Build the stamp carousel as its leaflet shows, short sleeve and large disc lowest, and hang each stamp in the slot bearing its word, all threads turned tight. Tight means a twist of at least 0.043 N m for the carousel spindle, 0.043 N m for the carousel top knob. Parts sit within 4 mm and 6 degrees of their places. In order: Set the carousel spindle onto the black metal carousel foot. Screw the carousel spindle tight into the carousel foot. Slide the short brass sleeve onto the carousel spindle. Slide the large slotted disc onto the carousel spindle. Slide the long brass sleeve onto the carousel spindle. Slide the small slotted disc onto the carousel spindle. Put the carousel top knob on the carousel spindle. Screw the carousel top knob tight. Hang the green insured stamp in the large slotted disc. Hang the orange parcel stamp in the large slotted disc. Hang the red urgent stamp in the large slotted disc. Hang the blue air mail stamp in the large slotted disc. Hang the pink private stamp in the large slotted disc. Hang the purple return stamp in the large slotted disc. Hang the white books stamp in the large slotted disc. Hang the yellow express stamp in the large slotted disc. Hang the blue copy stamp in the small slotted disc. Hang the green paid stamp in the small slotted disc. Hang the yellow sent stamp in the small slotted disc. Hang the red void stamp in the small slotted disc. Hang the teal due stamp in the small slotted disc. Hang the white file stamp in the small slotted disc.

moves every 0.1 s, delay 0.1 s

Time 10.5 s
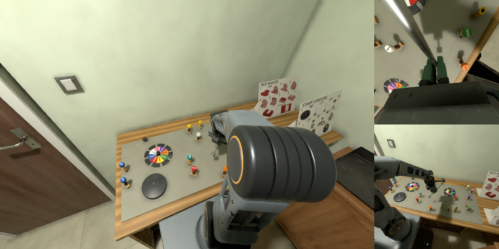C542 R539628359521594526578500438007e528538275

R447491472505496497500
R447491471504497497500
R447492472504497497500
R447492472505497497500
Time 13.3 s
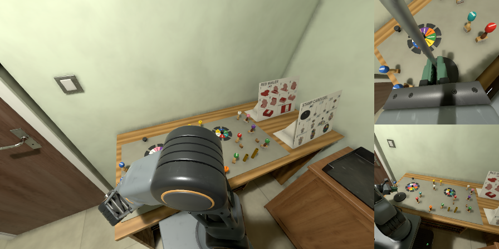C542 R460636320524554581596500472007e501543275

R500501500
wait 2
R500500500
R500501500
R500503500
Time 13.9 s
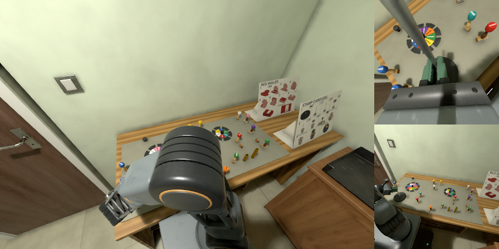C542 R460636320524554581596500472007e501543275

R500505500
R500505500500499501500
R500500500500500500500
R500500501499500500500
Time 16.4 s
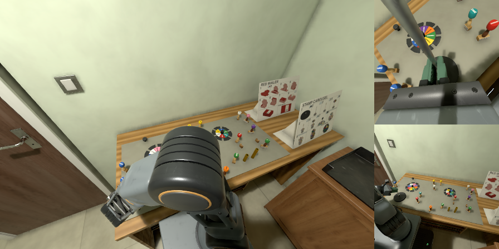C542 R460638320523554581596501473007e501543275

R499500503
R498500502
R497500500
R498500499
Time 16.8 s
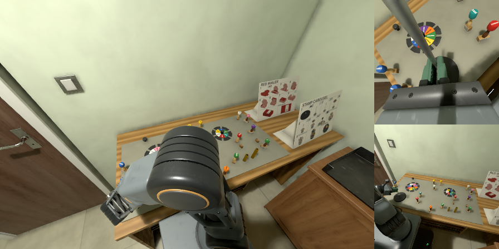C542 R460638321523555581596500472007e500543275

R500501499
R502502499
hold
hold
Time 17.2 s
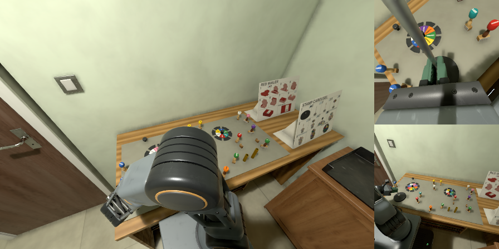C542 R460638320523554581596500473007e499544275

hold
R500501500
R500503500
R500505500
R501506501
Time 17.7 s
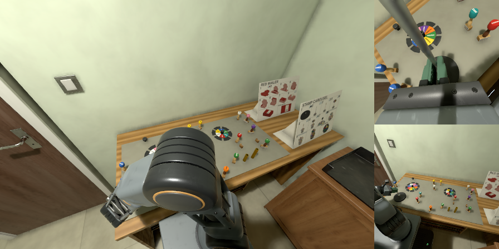C542 R460639320523553581596500473007e499544275

R501500501499500500500
hold
hold
hold
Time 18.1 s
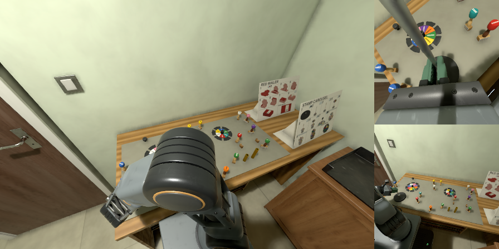C542 R459639320523553581596499473007e499544275

hold
hold
R501500501499500501523
R501500501499500502500
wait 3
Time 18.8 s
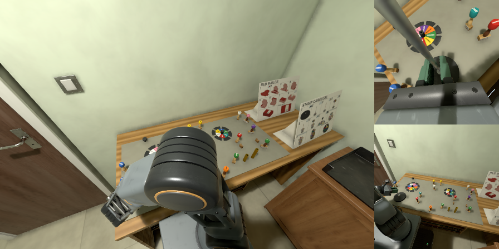C542 R460639320522554581596501473021e499544275

hold
hold
hold
R499498496
R498494491
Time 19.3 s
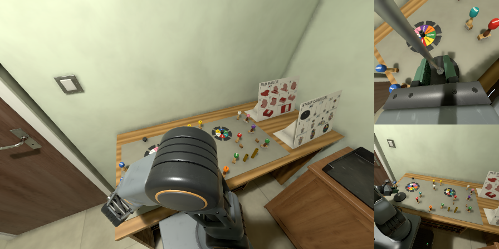C542 R460639320522555581596501473030e499544275

R498488484499498500500
R500483478496496501490
R506475473489490502500
R511469470483485503500
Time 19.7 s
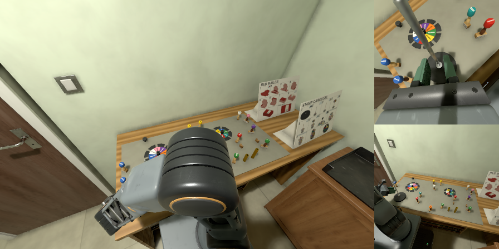C542 R459634314520557580597501476030e506541272

R515464472479481502500
R514462477478479501500
R507461495480479499500
R497461514483481498500
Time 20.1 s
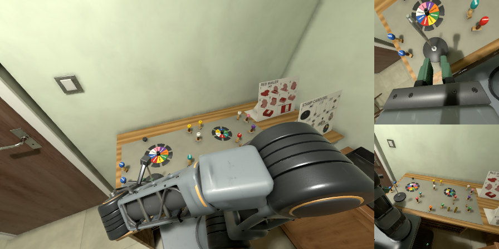C542 R464619302498578562600500503020e540539272

R488463529485482497500
R486467536487483496500
R488477533485482495500
R493489524483480493500
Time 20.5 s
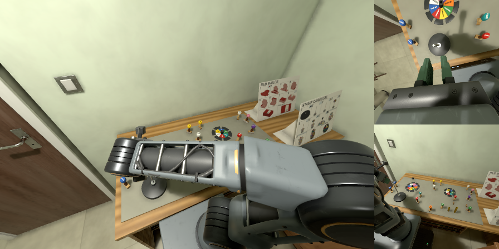C542 R461602312488591539595500530020e546541265

R498500514481479490500
R501508507481480488500
R502509503486485490500
R502506501491490493500
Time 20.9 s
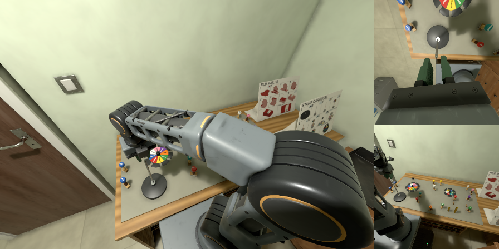C542 R459601319494600507582501557020e532538269

hold
R500501501499499499500
hold
hold
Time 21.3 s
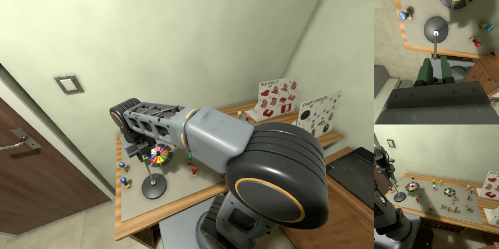C542 R460603320500600499577501564020e528538272

R499507499
R498514498501500500500
R497522499
R498527499
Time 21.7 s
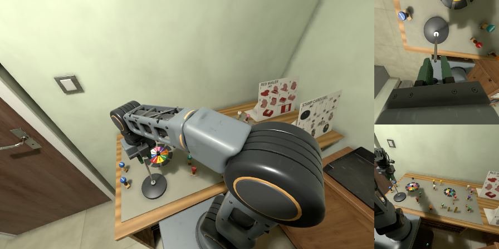C542 R459606319500600499577500564020e527538272

R499524500
R500517500
R500509500
hold
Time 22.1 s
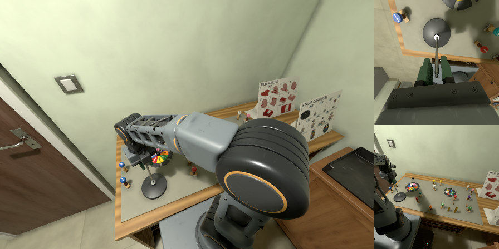C542 R459616319500600500577500564020e525538274

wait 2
R501500500500500500480
hold
R500500500
hold
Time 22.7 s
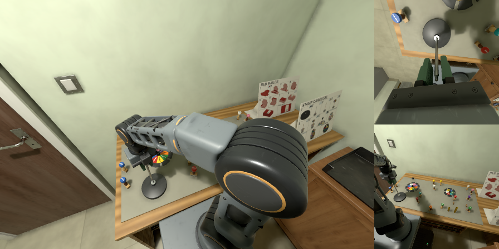C542 R459617319500600500577500564020e525538274

hold
hold
hold
hold
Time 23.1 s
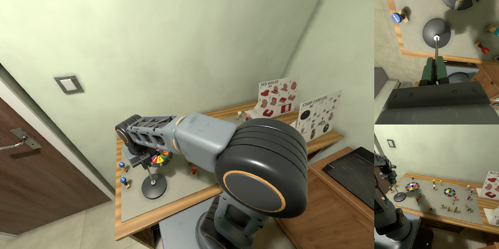C542 R459617319500600500577500564007e525538274

R500500500500513500500
R500500500500537500500
R500500500500553500500
R500500500500557500500
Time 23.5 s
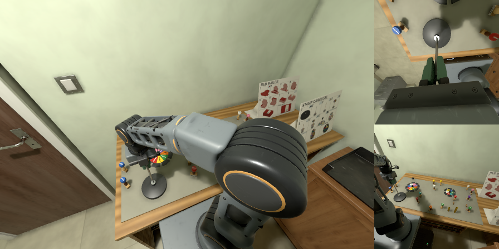C542 R459617319500600500595500532007e525538274

R500500500500558501500
R500500500500558501500
R499500500500558501500
R499500500500558501500
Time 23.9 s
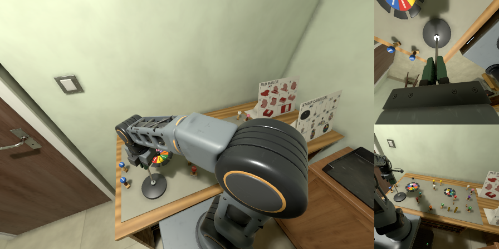C542 R459617319501600500585500447007e525538274

R499500500500558501500
R499500500500558501500
R499500500500558501500
R499500500500559501500
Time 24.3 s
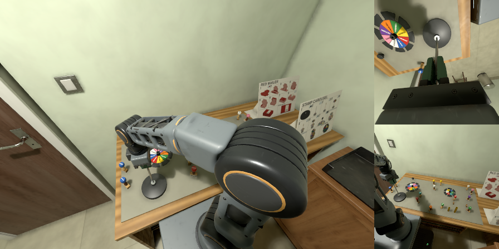C542 R459617319501600500512500401007e525538274

R498500501500558501500
R499500501500558501500
R499500501500558501500
R499500501500558501500
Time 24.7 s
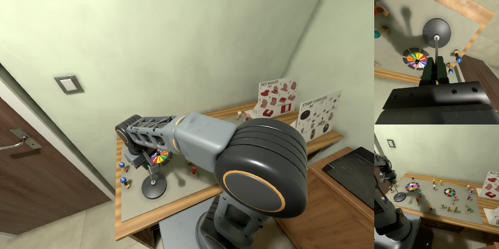C542 R459617319501600500430500428007e525538274

R499500501500558501500
R499500501500558501500
R499500501500558501500
R499500501500559501500
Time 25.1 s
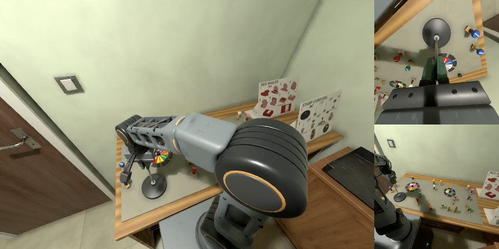C542 R459617319500600499400500508007e525538274

R500500501500559501500
R500500501500558501500
R500500501500558501500
R500500501500558501500
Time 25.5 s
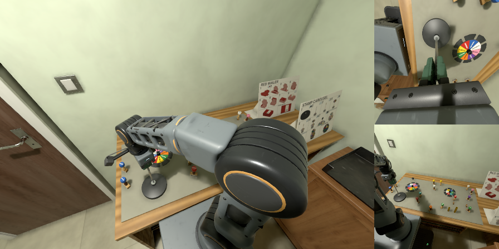C542 R459617319500600500444500583007e525538274

R500500501500558501500
R500500501500558501500
R500500501500544500510
R500500500500521500508
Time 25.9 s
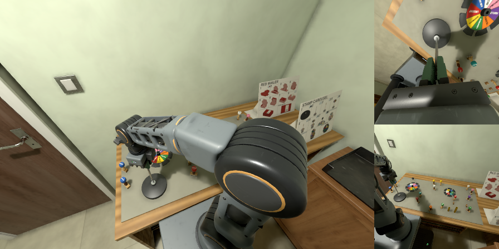C542 R459617319500600500526500597007e525538274

hold
hold
R500500500501486500500
R500500500501463500500
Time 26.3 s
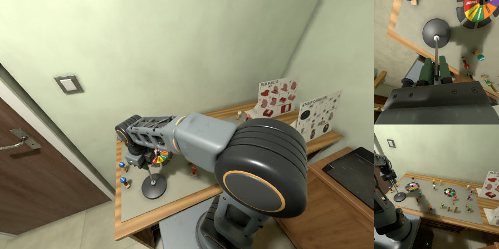C542 R459617319500600500534500594015e525538274

R500500500500447500500
R500500500500442500500
R500500500500441500500
R500500500501442499500
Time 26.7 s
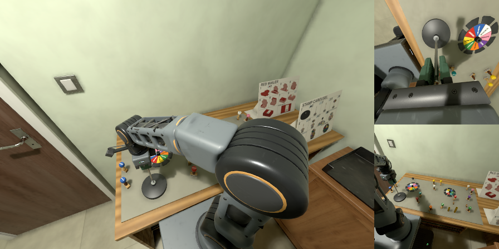C542 R459617319500600500456500590015e525538274

R500500501501442499500
R500500500500441500500
R500499500500441500500
R500499500500441500500
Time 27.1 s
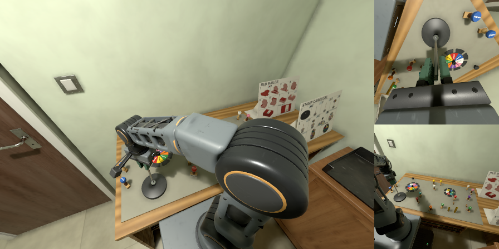C542 R459617319500600500403500523015e525538274

R500500500500442499500
R500501500501442499500
R500500500501441500500
R501500500500441500500
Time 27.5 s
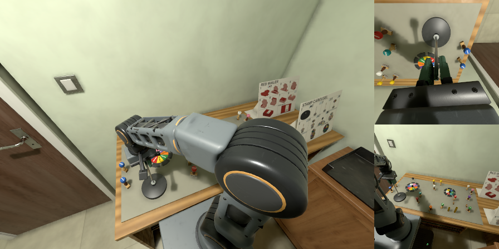C542 R459617319500600500422500438015e525538274

R501500500500442499500
R500500500500442499500
R499500500500441500500
R500500500500441500500
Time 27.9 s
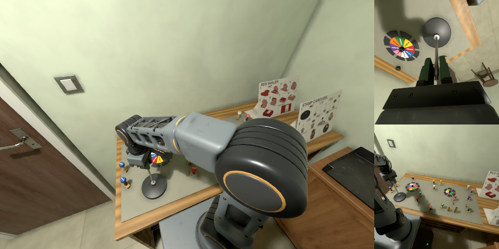C542 R459617319500600500499500400015e525538274

R501500500501442500500
R500500500501442500500
R500500500500442500500
R500500501500441499500
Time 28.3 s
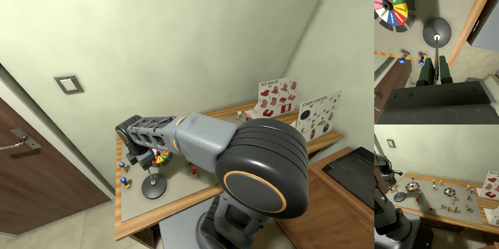C542 R459617319500600500578500437015e525538274

R500499500501441500500
R500499500501441500500
R500500500500442500500
R500501500500442499500
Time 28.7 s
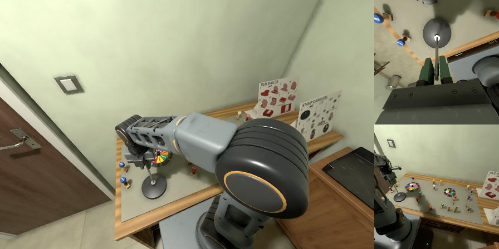C542 R459617319500600500598500522015e525538274

R500500500501455500500
R500500500500479500500
R500500500500495500500
hold
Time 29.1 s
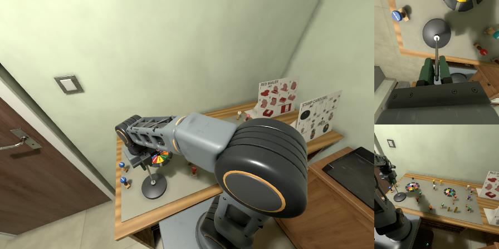C542 R459617319500600500574500567015e525538274

hold
R501500500500500500484
hold
hold
hold
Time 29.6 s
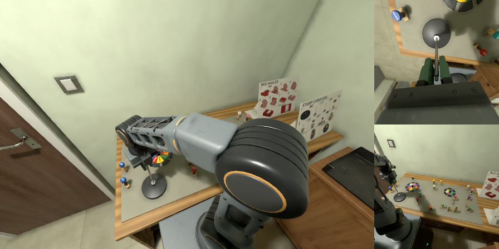C542 R459617319500600500574500567015e525538274

hold
hold
hold
hold
R500499500500514500500
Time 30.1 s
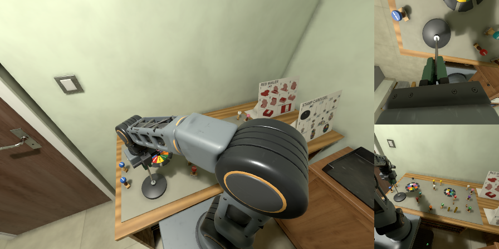C542 R459617319500600500574500567007e525538274

R500500500500537500500
R500500500500553500500
R500500500499558501500
R500500500499558501500
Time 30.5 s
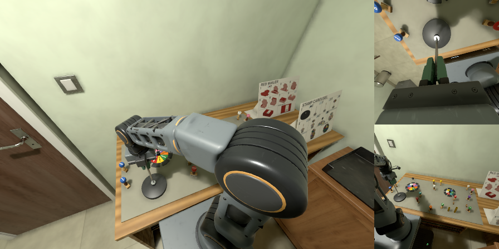C542 R459617319501600500599499514007e525538274

R499500500500558501500
R499500500500559501500
R499500500499559501500
R499500500499559501500
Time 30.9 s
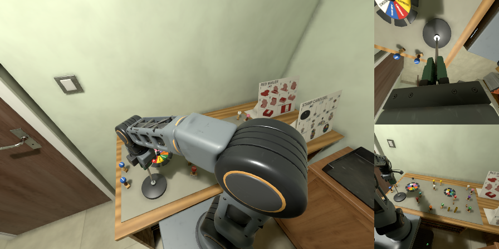C542 R459617319501600500573500432007e525538274

R499500500500558501500
R499500500500549501500
R499500501500534501500
R499499501500524501500
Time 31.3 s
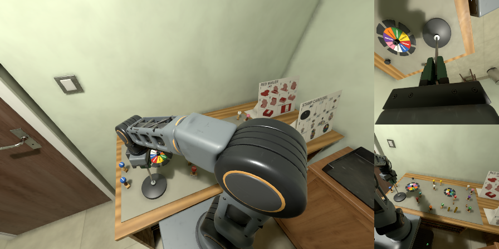C542 R459617319501600500504500400007e525538274

R499499500500520501500
R499499500500519501500
R499499501500519501500
R499499501500528501500
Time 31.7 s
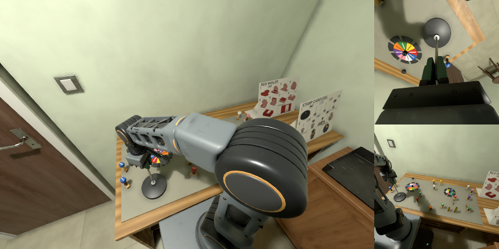C542 R459617319500600500472500404007e525538274

R499500501500544501500
R499500501500555501500
R499500501500558501500
R499500501500558501500
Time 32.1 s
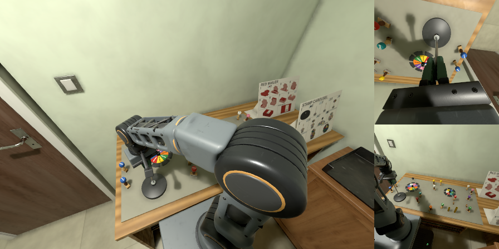C542 R459617319500600500417500444007e525538274

R499500501500558501500
R499500501500558501500
R499500501500559501500
R500500501500559501500
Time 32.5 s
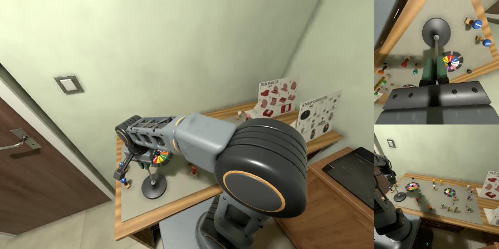C542 R459617319501600500404500529007e525538274

R500500501500558501500
R499500501500550501500
R499500501500534501500
R500500500500523501500
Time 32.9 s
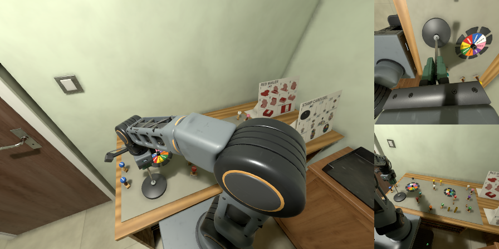C542 R459617319501600500453500588007e524538274

R500500500500520501500
R500500501500519501500
R500500501500519501500
R500500501500528501500
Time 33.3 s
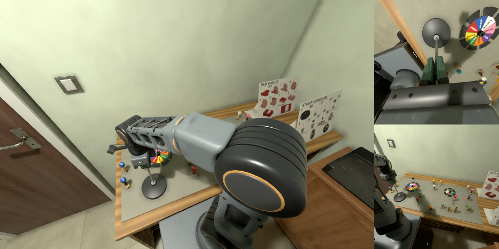C542 R459617319500600500483500598007e525538274

R500500501500544501500
R500499500500541500510
R500499500500520500509
R500499500501505500500
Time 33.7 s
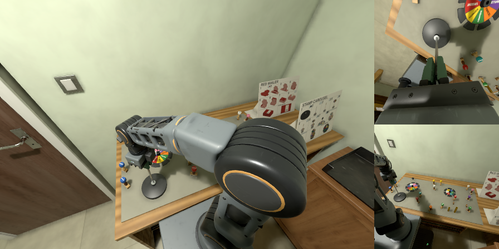C542 R459617319500600500535500594007e525538274

hold
hold
hold
R500501500500487500500
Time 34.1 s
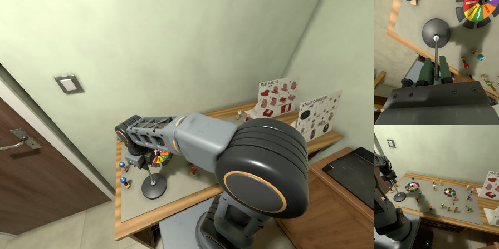C542 R459617319500600501536499593016e525538274

R500501500500463500500
R500500500500447500500
R500499500500442500500
R500500500500441500500
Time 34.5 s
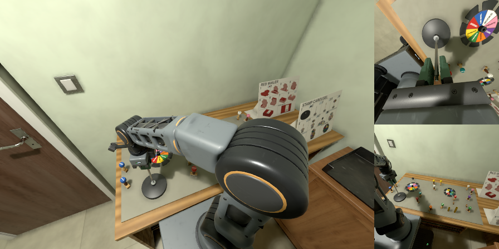C542 R459617319500600500478500598016e525538274

R500500501500441499500
R500500501501442499500
R500500500500442500500
R500500499500441500500
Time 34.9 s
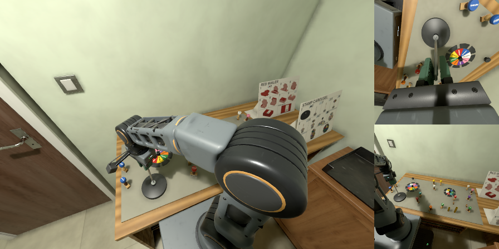C542 R459617319500600500410500544016e525538274

R500500500500441500500
R500500500500442500500
R500500500501442500500
R500500500501441499500
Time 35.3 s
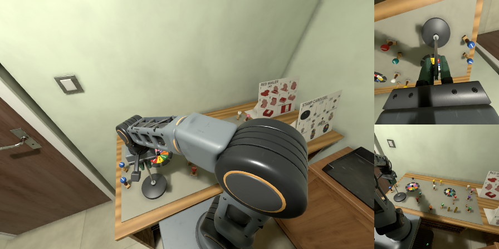C542 R459617319499600500410499457016e525538274

R500500500501441499500
R500500500500441500500
R501500500500442500500
R500500500500442499500
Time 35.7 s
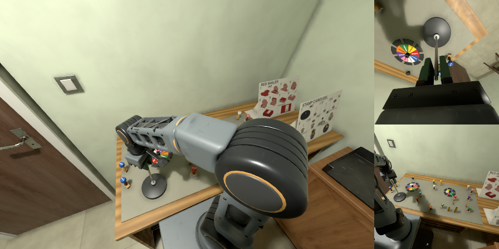C542 R459617319500600500477500403016e525538274

R500500500501442499500
R500500500501441500500
R500499500500441500500
R500500501500442500500
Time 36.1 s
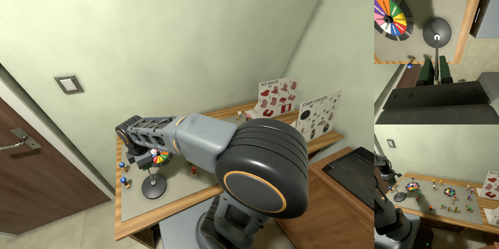C542 R459617319500600500562500421016e525538274

R500500501500442500500
R501500500501441499500
R500500500501441499500
R500500500500442500500
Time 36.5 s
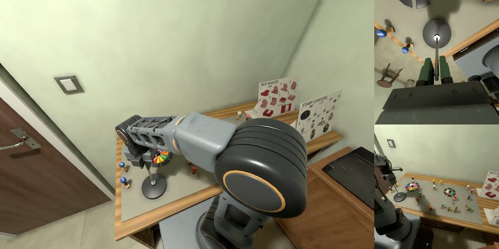C542 R459617319500600500600500499016e525538274

R500500500500441500500
R500500500500454500500
R500500500500479500500
R500500500500495500500
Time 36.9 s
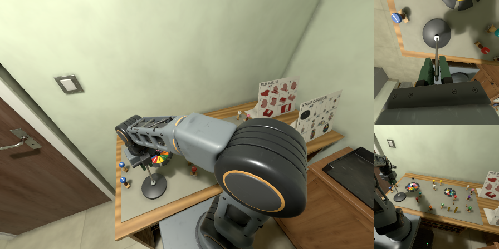C542 R459617319500600500575500566016e525538274

hold
hold
R500500500500500500484
hold
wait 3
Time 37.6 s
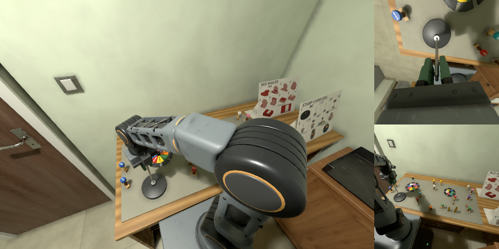C542 R459617319500600500574500568016e525538274

hold
hold
hold
R500500500500514500500
